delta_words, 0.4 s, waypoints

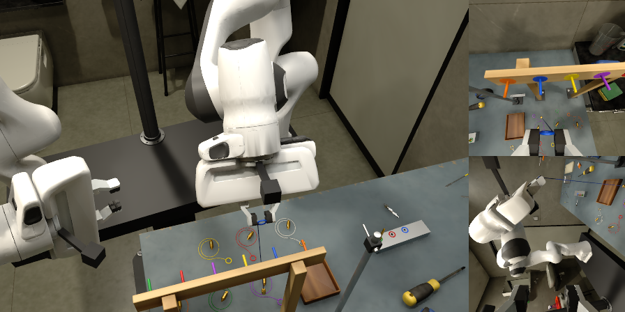R -205 557 399, 82 17 54, -14 98 -10, 40. L 44 571 370, 12 78 -62, -98 -1 -20, 16. Camera 970, 0 75 66, 100 0 0

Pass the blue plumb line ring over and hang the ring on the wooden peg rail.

R right 0 L right 7 up 1 near 6 tipaway 1 ccw 4 close 5
